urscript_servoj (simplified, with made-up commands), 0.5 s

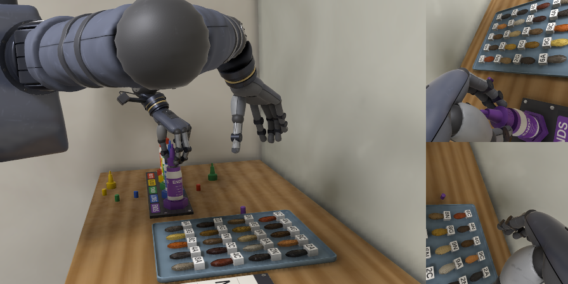R joints 90 94 -86 136 -105 60 -150, 406 -316 237, 0 0 -100, 96 30 0, 96, tips 15 -12 123, 21 106 124, 4 106 125, -13 107 122, -28 104 102. L joints 100 39 -117 114 90 -32 -2, 452 47 140, 0 1 -100, -27 96 1, 22, tips 16 -26 125, 24 -62 125, 6 -63 125, -10 -43 56, -22 -42 51. Torso joints 763. Base. Camera -173 -949 395, 60 78 -18, 79 -61 -5
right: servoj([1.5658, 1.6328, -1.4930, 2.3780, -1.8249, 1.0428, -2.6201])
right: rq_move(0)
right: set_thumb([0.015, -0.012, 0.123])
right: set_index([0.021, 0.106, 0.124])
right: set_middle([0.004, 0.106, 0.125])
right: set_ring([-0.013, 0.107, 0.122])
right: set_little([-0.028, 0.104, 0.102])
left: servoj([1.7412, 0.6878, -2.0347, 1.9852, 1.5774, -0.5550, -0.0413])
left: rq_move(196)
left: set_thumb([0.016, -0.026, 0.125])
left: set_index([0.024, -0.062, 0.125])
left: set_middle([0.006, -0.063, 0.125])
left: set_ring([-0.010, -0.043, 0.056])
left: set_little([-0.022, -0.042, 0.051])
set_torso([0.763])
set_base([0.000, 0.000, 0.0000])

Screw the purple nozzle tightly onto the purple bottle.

right: servoj([1.5652, 1.6315, -1.4930, 2.3755, -1.8240, 1.0422, -2.6214])
left: servoj([1.5316, 0.5908, -1.7626, 1.6716, 2.1162, -1.0422, -1.1798])
left: rq_move(236)
left: set_thumb([0.017, -0.047, 0.119])
left: set_index([0.022, -0.051, 0.122])
left: set_middle([0.006, -0.054, 0.122])
left: set_ring([-0.011, -0.042, 0.056])
